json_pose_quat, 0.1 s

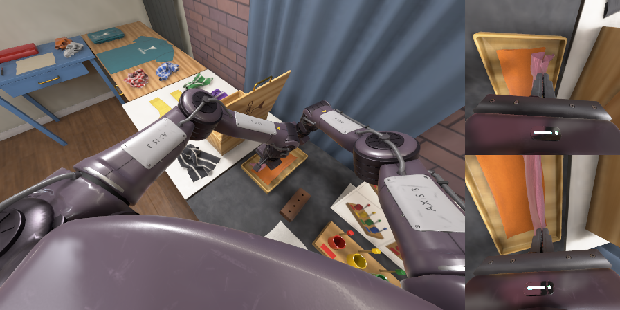R 689 -134 102, 17 23 -96, 56 78 29, 2. L 541 -28 102, 28 15 -95, 56 77 29, 2. Base. Camera 127 16 755, 53 14 -84, 25 -97 0
{"right": {"position": [0.689, -0.134, 0.102], "rotation": [0.047, 0.306, 0.941, 0.137], "gripper": 0.002}, "left": {"position": [0.541, -0.028, 0.102], "rotation": [0.110, 0.313, 0.936, 0.120], "gripper": 0.002}, "base": [0.000, 0.000, 0.000]}

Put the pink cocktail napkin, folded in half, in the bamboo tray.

{"right": {"position": [0.681, -0.144, 0.091], "rotation": [0.043, 0.306, 0.941, 0.135], "gripper": 0.003}, "left": {"position": [0.535, -0.037, 0.091], "rotation": [0.108, 0.313, 0.937, 0.114], "gripper": 0.003}}
